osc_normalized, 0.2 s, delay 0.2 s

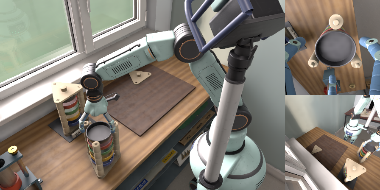R 394 367 269, 2 -1 -100, -67 75 -2, 123, tips 0 -69 147, 60 34 147, -60 35 147. Base. Camera -195 761 1041, 50 -56 -66, -74 -67 2

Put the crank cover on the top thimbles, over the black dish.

[0.173, -0.235, -0.006, 0.000, -0.008, -0.007, -0.27, 0.000, 0.008, 0.001, -0.048, -0.026, 0.000, 0.048, -0.026, 0.000, 0.000, 0.000, 0.000]
